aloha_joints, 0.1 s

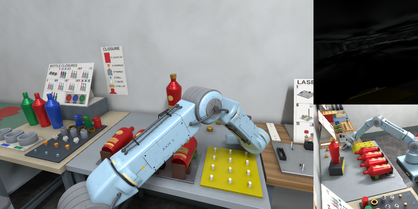R joints 40 57 -3 78 79 57 37, 682 -376 11, 86 20 -47, -23 97 0, 34. Torso joints 375. Base. Camera -189 -294 500, 88 33 -34, 32 -94 -8
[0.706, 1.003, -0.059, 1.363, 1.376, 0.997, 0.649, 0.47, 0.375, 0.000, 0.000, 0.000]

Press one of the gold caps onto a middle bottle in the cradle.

[0.671, 0.913, -0.101, 1.422, 1.343, 0.952, 0.732, 0.00, 0.375, 0.000, 0.000, 0.000]
